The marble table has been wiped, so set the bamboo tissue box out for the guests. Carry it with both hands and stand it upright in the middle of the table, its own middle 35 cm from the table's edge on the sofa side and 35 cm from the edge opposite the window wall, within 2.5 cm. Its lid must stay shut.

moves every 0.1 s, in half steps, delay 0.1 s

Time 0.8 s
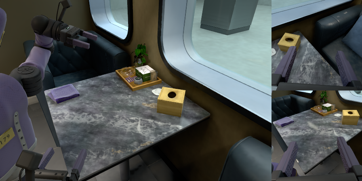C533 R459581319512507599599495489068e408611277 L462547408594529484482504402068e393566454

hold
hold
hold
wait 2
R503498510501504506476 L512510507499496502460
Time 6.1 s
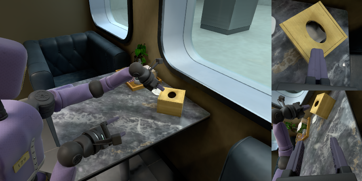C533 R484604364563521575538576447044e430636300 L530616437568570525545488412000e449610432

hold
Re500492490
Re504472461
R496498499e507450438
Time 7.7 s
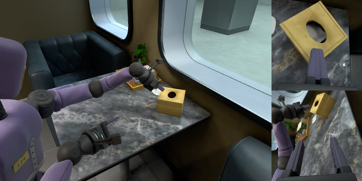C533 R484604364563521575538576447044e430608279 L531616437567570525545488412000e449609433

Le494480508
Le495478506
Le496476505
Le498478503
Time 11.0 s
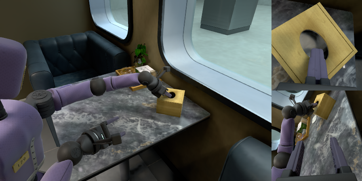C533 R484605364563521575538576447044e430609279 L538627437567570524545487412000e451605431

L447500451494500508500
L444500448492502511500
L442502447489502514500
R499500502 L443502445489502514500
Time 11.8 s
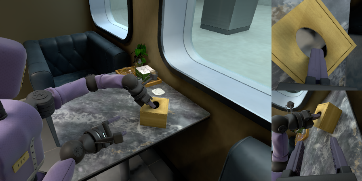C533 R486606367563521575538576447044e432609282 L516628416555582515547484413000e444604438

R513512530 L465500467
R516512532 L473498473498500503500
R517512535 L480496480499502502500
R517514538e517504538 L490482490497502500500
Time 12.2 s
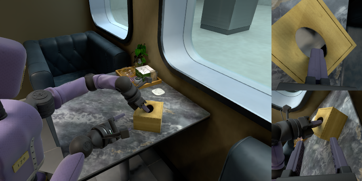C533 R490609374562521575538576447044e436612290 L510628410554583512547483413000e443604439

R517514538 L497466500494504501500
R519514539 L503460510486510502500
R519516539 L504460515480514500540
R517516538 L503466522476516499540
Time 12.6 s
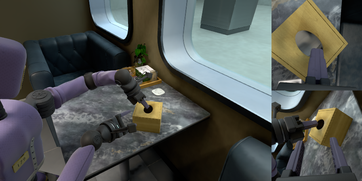C533 R496613384562521575538576447044e439613299 L511619412553585498540473412005e442602440

R517514535 L504474528474518498540
R516512532 L505482536474518498540
R514510528 L505486541476518499529
R509508524 L503490542477516501500
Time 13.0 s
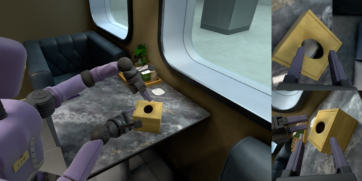C533 R500616391563521575538576447044e441614307 L512616421551582474528456415056e438602443

R507508520 L503498542480514500500
R505504514e503492520 L502508534486510499500
R502502507502498501500e503488512 L501516523491506498500
Re502492507 L497512510
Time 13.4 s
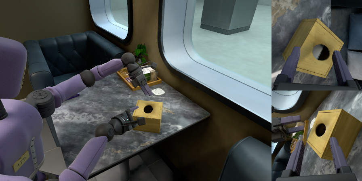C533 R502617394562521576538577448044e441614311 L513618428550578463522447418056e437602444

hold
hold
hold
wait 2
L500498497
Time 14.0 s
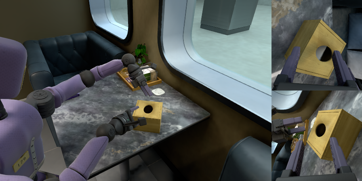C533 R502617394562521576538577448044e442613311 L513618428550578463522447418056e437602444

hold
hold
hold
R502512504 L503512500
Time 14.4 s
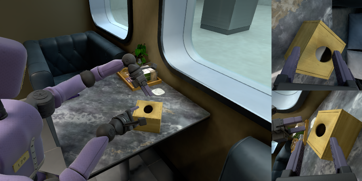C533 R502617394562521576538577448044e442613311 L514619428550578463522447418056e437602443

R510526510501498498500 L510526500500498500500
R514534518500496500500 L512532494500494500500
R514534521500494500500 L511532488500494500500
R510524520 L506524485
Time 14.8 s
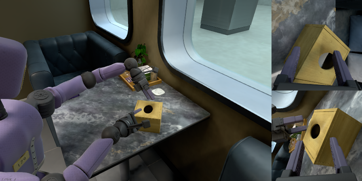C533 R506624398559520578539577450044e442613317 L517625427551579464524447419056e438604443

R505512516 L500514483500498500500
R498504513 L496504482
R494500511 L495500484
R493498510 L494498488
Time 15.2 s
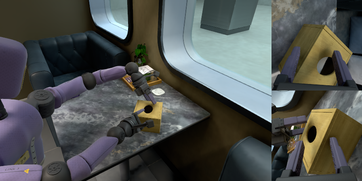C533 R508626401559520578540577450045e442610322 L517627424551579465525448419057e438605443

R490498510 L495498486
R487494510 L495494486
R486488509 L495488486
R483478510 L495478486
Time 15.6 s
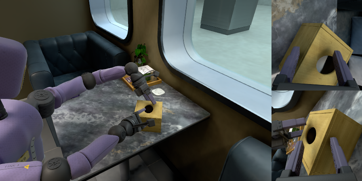C533 R509625401560522577539576448045e442608323 L517626424551579467525449418058e438605443

R481472508503496500500 L495472486
R481472508 L497472488
R481476508 L497476488
R481486508 L497484488
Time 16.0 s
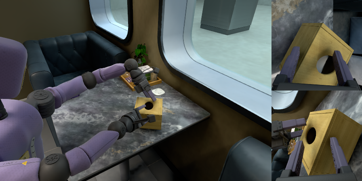C533 R509620401560522577539576448045e442603323 L517621424551579467525449418057e439604442

hold
hold
hold
R470494517503496500500e500508507 L484492495496500499500
R457492525503494500500 L468488503496498499500
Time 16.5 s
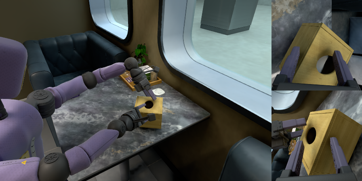C533 R507619402560522577539576448045e442604323 L515620425552579467526449418057e438603443

R442490534504490501500 L450486513496494499500
R432490542506488499500 L441488523494492501500
R425490547504488498500 L433490527494492501500
R424490548503488500500 L429492529494492501500
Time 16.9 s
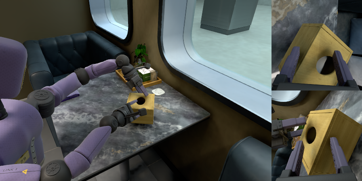C533 R497618408556522580542576450045e442610321 L505619432554579470530449420057e425600450

R424490548504486501500e496514519 L425492531494492501500
R427494548506486499500e495512524 L425494531494492501500e428482514
R427496548506488499500 L426498530494492501500
R427500548503488500500 L427502531497492500500
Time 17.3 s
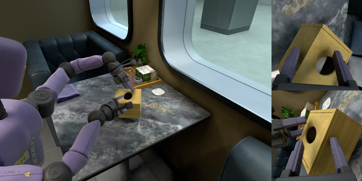C533 R483617417550522584546576454045e441615324 L489618441556579473536448422058e407595453

R434510546503488500500 L434512528497492500500
R444520538504488501500 L444522521494494501500
R463528527 L464530508
R480532517 L484534498
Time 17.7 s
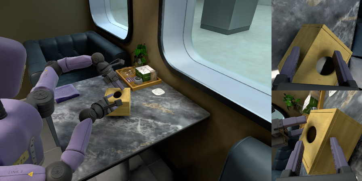C533 R472623423545522587548576456045e438621328 L477624448557579476539448424057e395593453

R489526512 L494528491
R491514508504496498500 L497518490
R492504507
R494498508 L498500489496498499500
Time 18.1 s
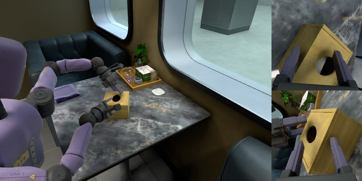C533 R472626424544522587549576456045e437624328 L477627448557579476539449424057e394594452

L498500489
hold
hold
R494498501e502494501 L497500498
R492496491e504496491 L496496505
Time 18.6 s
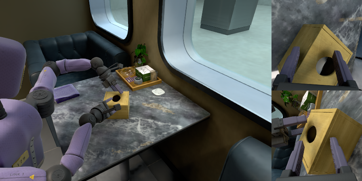C533 R472626423544521587549576457044e437624328 L477627448557579476540448424056e393594452

R490490473 L497484510
R491486451502500501524 L497468510497498500489
R496478435 L496458502498486506500
R502472424e510482430 L496458495497474510500
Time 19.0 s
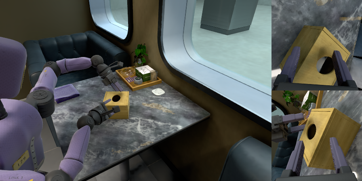C533 R470624416544521588548577458044e439624319 L477623450557579476542447426046e394593452

R504472428e507474433 L495466486496468512500
R505474436e503474442 L494476478496466512500
R506476445e501474448 L493482472496464512500
R507478450e501472456 L494486468496464512500
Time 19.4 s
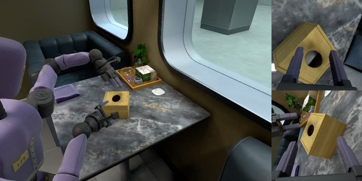C533 R472619402544521588548577458068e439619305 L476617447554583487563450440045e395588452

R507478453 L493490462496466512500
R508478456 L493494460496466512500
R508478459 L491498456494466511500
R508480459 L491500451494464511500
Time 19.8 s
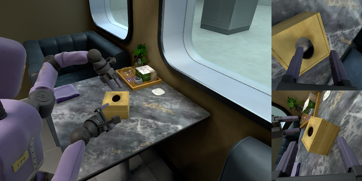C533 R474614392544521588548577458068e438613296 L475615438547588499581456461045e399584451

R507480460 L491504446496464512500
R509482462 L490508440496466512500
R508484466e492464474 L491514436494468511500
R504484471 L491518436494472511500
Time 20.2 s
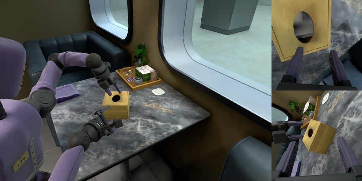C533 R477610383544520588548577458068e436607289 L474616426539592508592463485045e409583450

R503488480 L491522446497480508500
R501494488 L494522458496488505500e548526499
L495514476e531520498
R496498499 Le513510500
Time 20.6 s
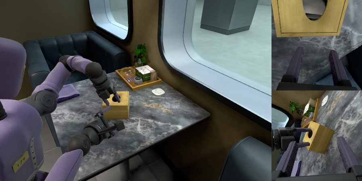C533 R478609379544521588548577458068e435603286 L473621415533594510595467499045e418587450

hold
hold
L496518502
L496540502
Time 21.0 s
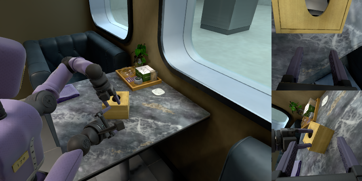C533 R478609380544520588548577458068e435603286 L473622415533594510594467499045e418588450

L495552504
L492554507
L493542512
L494526518
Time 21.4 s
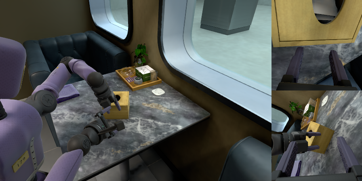C533 R478609380544521588548577458068e435603286 L472633416533594510595467498045e415586451

L497512520
L499502522
L499498529
L499498539
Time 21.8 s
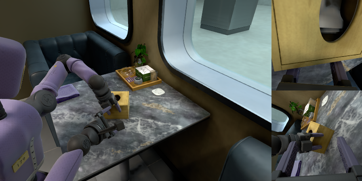C533 R478609379544520588548577458068e435603286 L472636422533594509594467498045e411583450

L500498550
L501498553
L501498553
L502496551
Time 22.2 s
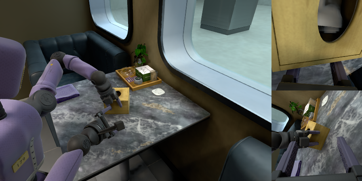C533 R478609380544521588548577458068e435603287 L473636432533594509594467498045e406580450

L502496544
L499498534
L498498526
L498498516
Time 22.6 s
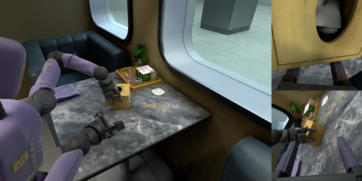C533 R478609380544521588548577458068e435603287 L474636441533594509594467498045e404580450

hold
L497498500
hold
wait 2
L497492488
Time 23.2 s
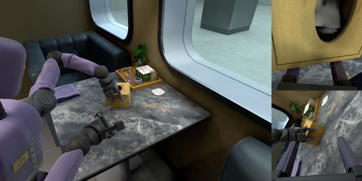C533 R478609380544521588548577458068e435603286 L474636442533594510594467498045e404580450

L496482475
L497468463
L497452458500500500524
L497440458
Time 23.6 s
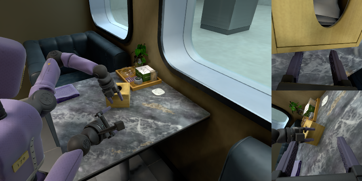C533 R478609380544521588548577458068e435603286 L474631436533594510594467498045e405579449

L497432460
L496432462
L498436466
L497448473
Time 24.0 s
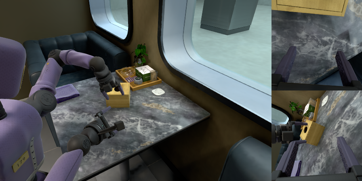C533 R478609380544520588548577458068e435603286 L473615427533594510595467498068e408577448

L497460480
L497476490
hold
hold
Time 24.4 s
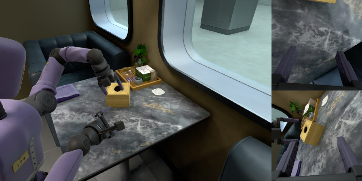C533 R478609380544520588548577458068e435603287 L474610425533594510595467498068e409575447

hold
hold
hold
L497498500
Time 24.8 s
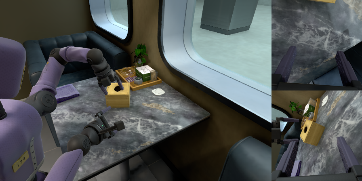C533 R478609380544521588548577458068e435603286 L474610425533594510595467498068e409575447

hold
hold
hold
hold
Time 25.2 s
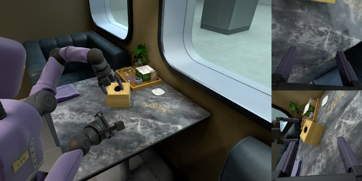C533 R478609380544521588548577458068e435603286 L474610425533594510595467498068e409575447

done
